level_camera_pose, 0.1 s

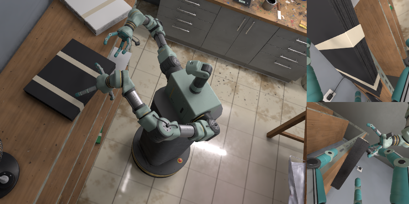R -35 1185 866, -44 19 -88, -8 -98 -17, 110, tips 0 -63 147, 55 31 147, -55 31 147. L -125 1178 627, -56 79 24, 74 61 -30, 142, tips 0 109 127, 95 -55 129, -95 -55 129. Camera 2428, 13 89 43, 99 -15 0
R491796466456519412492402483110t500500500i500500500m500500500 L469794407444579524574561470142t500500500i500500500m500500500

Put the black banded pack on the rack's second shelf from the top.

R491796466456519412492402483111 L468794408445581521575559472142t500501500i501500500
